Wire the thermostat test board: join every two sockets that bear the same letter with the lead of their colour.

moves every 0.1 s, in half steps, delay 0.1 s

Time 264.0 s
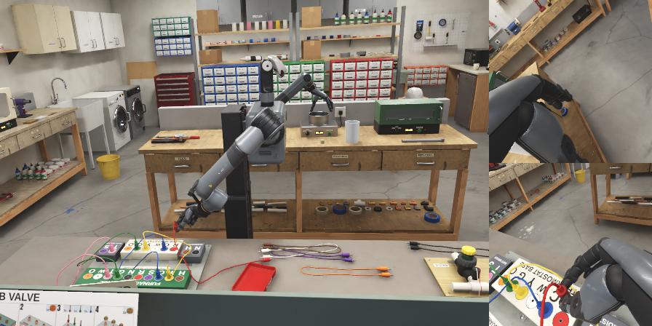C519 R426686590432569475482518597000t516535623i525559625m506545563r486543557e513579567 L614626838499600500401499513096t517513622i529394623m506393625r482393621e523626814

Rt503510497i499491497
Rt502508498i499492498
Rt502507498
hold
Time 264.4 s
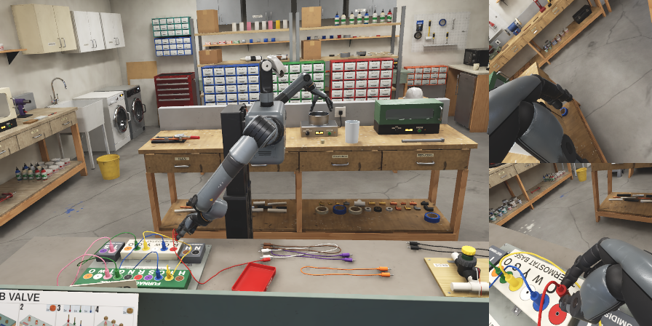C519 R425693589433569474482519597000t516535623i525560625m506545563r486543557e508583566 L614626838499600500401499513096t517513622i529394623m506393625r482393621e523626814

hold
R498502499
hold
hold
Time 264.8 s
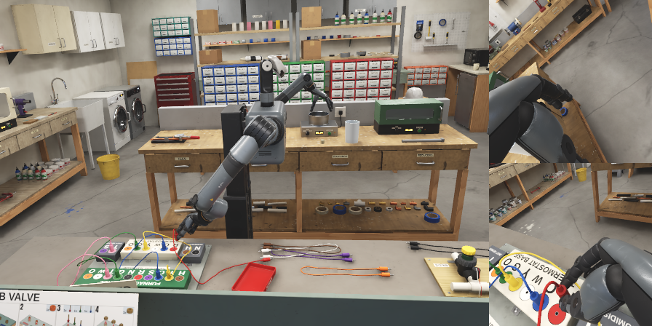C519 R425693589433569474482518597000t516535623i525559625m506545563r486543557e508583566 L614626838499600501401499513096t517513622i529394623m506393625r482393621e523626814

hold
hold
hold
R500502497
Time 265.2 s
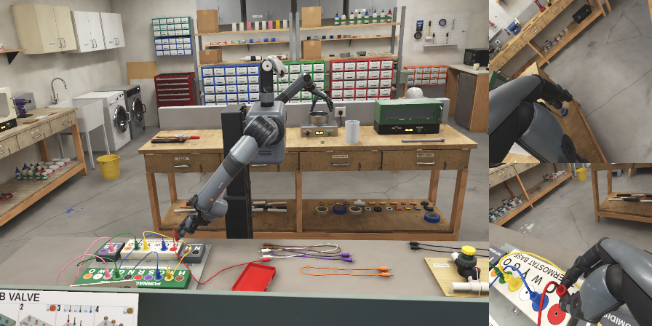C519 R425693589433569474482519597000t516535623i525559625m506545563r486543557e508583566 L614626838499600500401499513096t517513622i529394623m506393625r482393621e523626814

R496502495
R495504494
R493504492
R494504491500500503500
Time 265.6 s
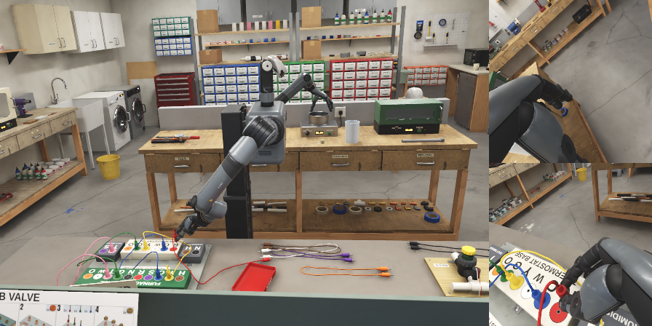C519 R424693588433569474482519597000t516535623i525559625m506545563r486543557e508583566 L614626838499600500401499513096t517513622i529394623m506393625r482393621e523626814

R494502491
R494504491
R493504492499500502500
R495504494
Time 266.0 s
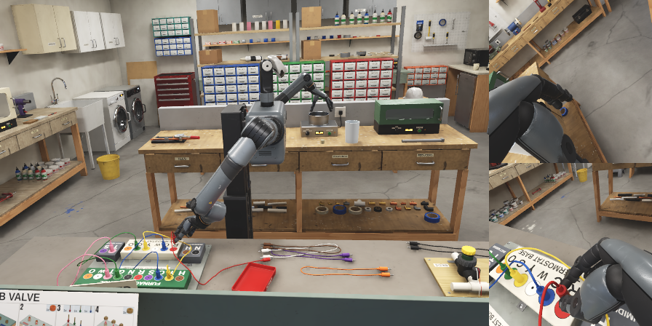C519 R423694586432568474481518597000t516535623i525559625m506545563r486543557e506584566 L614626838499600500401499513096t517513622i529394623m506393625r482393621e523626814

R495504494
R494504491
R494504491499500502500
R496504495
